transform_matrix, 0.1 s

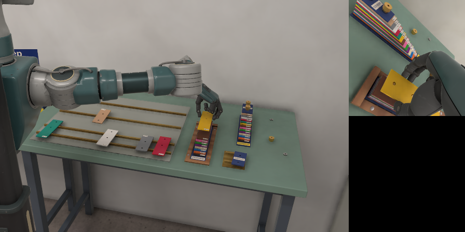R 433 -609 75, -5 0 -100, -18 -98 1, 42, tips 14 17 124, 23 74 125, 7 74 125, -10 41 63, -21 39 57. Base. Camera -862 -474 768, 88 0 -48, 2 -100 4
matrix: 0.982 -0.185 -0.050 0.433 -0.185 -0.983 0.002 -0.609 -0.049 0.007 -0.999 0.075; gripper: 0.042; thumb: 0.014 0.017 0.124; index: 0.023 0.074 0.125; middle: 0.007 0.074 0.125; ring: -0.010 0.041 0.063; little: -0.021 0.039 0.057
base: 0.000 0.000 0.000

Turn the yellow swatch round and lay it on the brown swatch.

matrix: 0.982 -0.185 -0.050 0.432 -0.185 -0.983 0.002 -0.608 -0.049 0.007 -0.999 0.071; gripper: 0.028; thumb: 0.014 0.020 0.124; index: 0.024 0.073 0.125; middle: 0.007 0.073 0.125; little: -0.021 0.039 0.058
